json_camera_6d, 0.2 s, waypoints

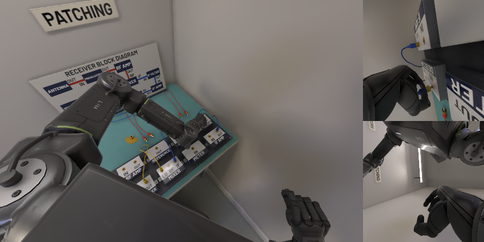R 259 168 329, -4 -85 53, -41 -47 -78, 12, tips 14 22 90, 14 57 91, 5 36 63, -8 34 55, -18 33 50. L 76 -6 691, -21 -29 93, -97 21 -15, 1, tips 13 -29 90, 15 -48 91, 5 -37 53, -9 -36 47, -18 -35 43. Base. Head 22 53. Camera 1450, 0 -60 -80
{"right": {"position": [0.259, 0.168, 0.329], "rotation": [-0.909, 0.253, 0.330, -0.414, -0.470, -0.779], "gripper": 0.012, "thumb": [0.014, 0.022, 0.090], "index": [0.014, 0.057, 0.091], "middle": [0.005, 0.036, 0.063], "ring": [-0.008, 0.034, 0.055], "little": [-0.018, 0.033, 0.050]}, "left": {"position": [0.076, -0.006, 0.691], "rotation": [0.152, 0.933, 0.327, -0.966, 0.211, -0.152], "gripper": 0.001, "thumb": [0.013, -0.029, 0.090], "index": [0.015, -0.048, 0.091], "middle": [0.005, -0.037, 0.053], "ring": [-0.009, -0.036, 0.047], "little": [-0.018, -0.035, 0.043]}, "base": [0.000, 0.000, 0.000], "head": [0.390, 0.926]}

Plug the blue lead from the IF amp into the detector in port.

{"right": {"position": [0.259, 0.168, 0.329], "rotation": [-0.909, 0.253, 0.331, -0.415, -0.470, -0.779], "gripper": 0.012, "thumb": [0.014, 0.021, 0.091], "index": [0.014, 0.057, 0.091], "middle": [0.005, 0.036, 0.063], "ring": [-0.008, 0.034, 0.055], "little": [-0.018, 0.033, 0.049]}, "left": {"position": [0.075, -0.001, 0.694], "rotation": [0.185, 0.926, 0.329, -0.965, 0.235, -0.119], "gripper": 0.000, "thumb": [0.019, -0.057, 0.069], "index": [0.022, -0.023, 0.065], "middle": [0.005, -0.037, 0.054], "ring": [-0.009, -0.036, 0.048], "little": [-0.018, -0.035, 0.043]}, "base": [0.000, 0.000, 0.000], "head": [0.389, 0.926]}
